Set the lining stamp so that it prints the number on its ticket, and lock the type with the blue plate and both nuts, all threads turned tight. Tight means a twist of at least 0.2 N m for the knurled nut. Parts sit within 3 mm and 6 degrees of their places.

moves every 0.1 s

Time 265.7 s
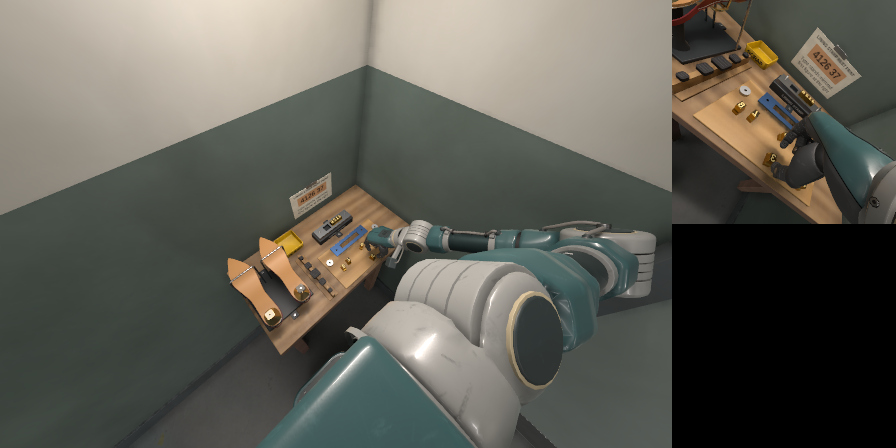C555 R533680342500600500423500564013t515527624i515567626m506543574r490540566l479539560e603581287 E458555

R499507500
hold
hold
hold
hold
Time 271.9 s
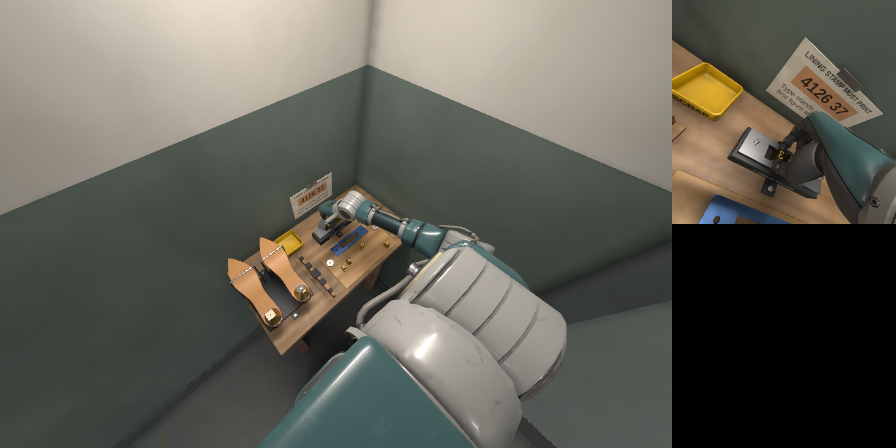C555 R491681373500600499435501576004t515532624i516558625m507545563r490542556l478542551e569612304 E458555

Rt500503499i500497499
Rt500499500i500501500
Rt500499500
Rt500498500i500501500
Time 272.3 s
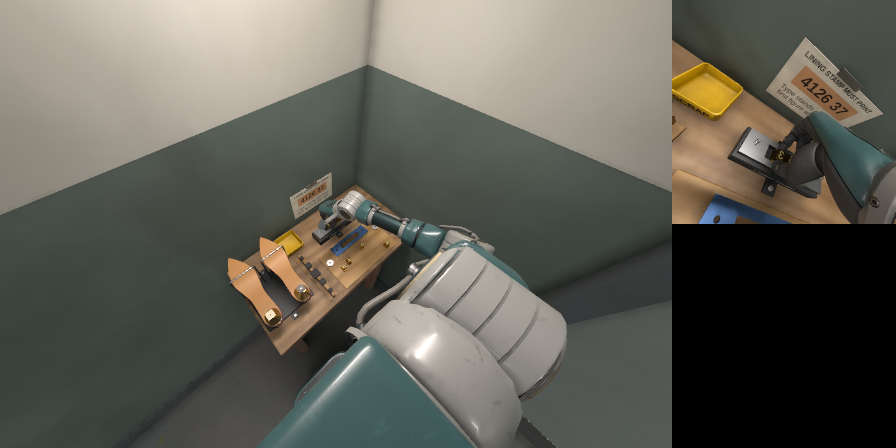C555 R491681373500600499435501576007t515531624i516560626m507545563r490542556l478542551e569612304 E458555

Rt501498500i500502500
Rt500495500i499507500m500500502r500499502l500499501
Rt500497500i499507499m500501504r501497503l501497503
Ri499507499m500499506r500499506l500499504
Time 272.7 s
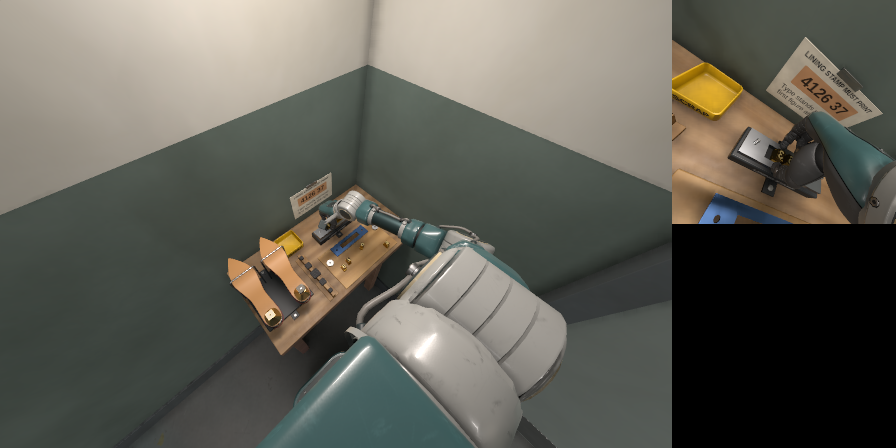C555 R491681373501600499435501576014t515527624i515567625m507545566r490540558l478539553e569612304 E458555

Ri500502500m500499503r500499504l500499503
Rm500498505l501500505
R500495499501500500500i500498500r500500502
R500490498501499501500m500499504r500500502l501500504
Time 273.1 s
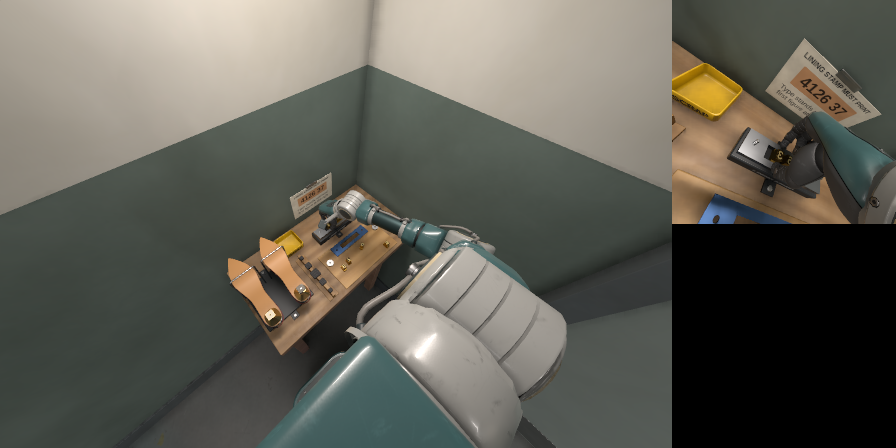C555 R491680374500600500435501576014t515527624i515568625m507543572r490540563l479539558e569612304 E458555

R501485497501496501500i500499500r500500502l500500502
R502484494500491500500m499501502r500500502
R504488491500481499500r500500502
R506494487500471500500r500500502
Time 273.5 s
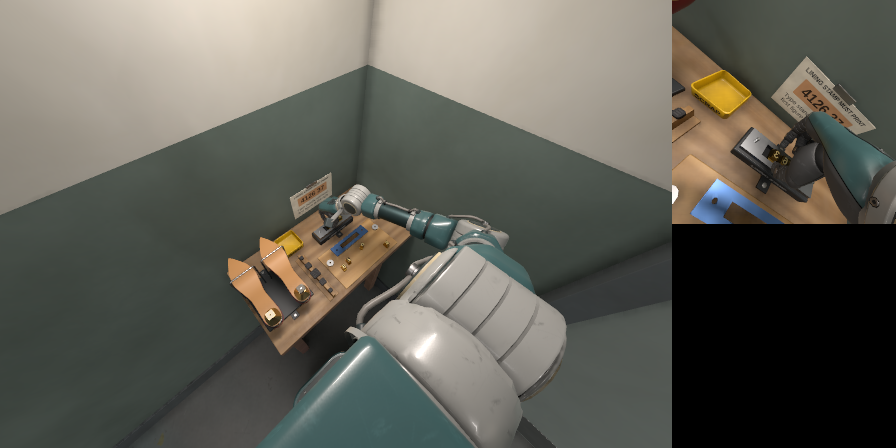C555 R492675371501600500422500562014t515527624i515567625m506543574r490540565l479539559e573606307 E458555

R508497485500465500500
R509499484500462500500
R508499484500461500500
R507499483500461501500
